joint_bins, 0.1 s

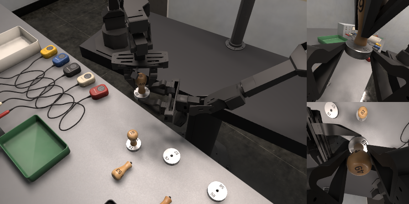R joints 48 22 67 0 90 -166, 374 -116 216, 1 2 -100, 56 -83 -1, 37. L joints 58 37 93 162 40 14, 372 -112 172, 35 -94 -2, -94 -35 0, 49. Camera 796 194 756, -54 -35 -76, -53 85 -1

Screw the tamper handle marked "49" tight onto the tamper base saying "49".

128 128 128 128 128 128 65 128 128 128 128 128 128 149
